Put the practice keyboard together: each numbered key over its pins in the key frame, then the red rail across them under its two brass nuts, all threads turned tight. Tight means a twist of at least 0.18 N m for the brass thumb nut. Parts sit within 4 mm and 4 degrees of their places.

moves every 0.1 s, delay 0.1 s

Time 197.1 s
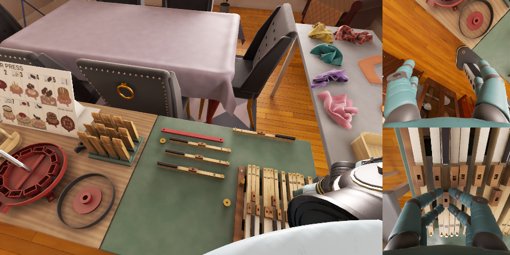C552 R595665298500600499402500521007t518488630i519511630m481510630r481489630e618539279 L378588257500600500591500542112t519566631i519434631m481434631r481566631e383552183

Rt500506498i501491497r501506498
Ri500490497m500493498r500507498
hold
Rt500505498i500493497m500495498r500505498
Rt500502499i500498499m500498499r500502499
Rt500499500i500501500m500501500r500499500
Rt500497500i500504500m500504500r500497500
Rr500497500
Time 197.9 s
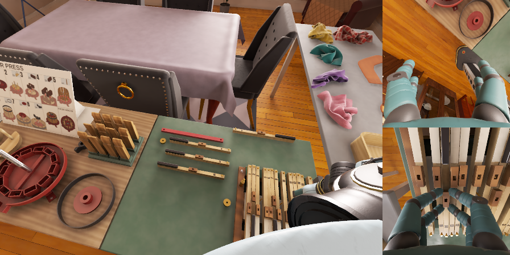C552 R595665298500600500402500521009t518487631i519512631m481511630r481488631e618539279 L378588257500600500591500542112t519566631i519434631m481434631r481566631e383552183

Rt500498500m500503500
hold
R500497499t500498500r500497500
R500492499m500502501r500497501
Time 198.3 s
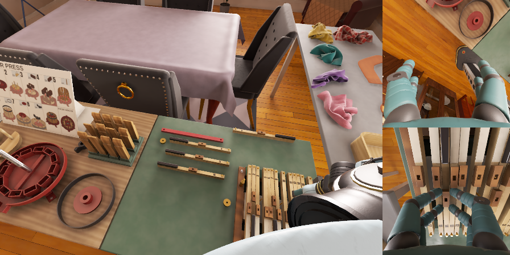C552 R595664298500600499402500521013t518485630i519514630m481513630r481486630e618539279 L378588257500600500591500542112t519566631i519434631m481434631r481566631e383552183

R500484500m500503500e501488487
R496479501500501500500m500503501
R481478507500504500500i500501500
R463481514500509500500r500499500
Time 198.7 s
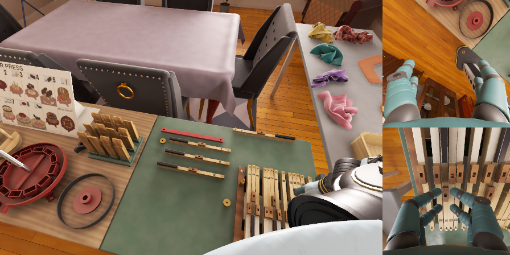C551 R591658300500600499403500524015t518484630i519515630m481516631r481484631e618535275 L378588257500600500591500542112t519566631i519434631m481434631r481566631e383552183

R445488522500517500500t500500501i500501501
R434494526501525500500
R430498528501531500500
R430499528501535500500i500501500
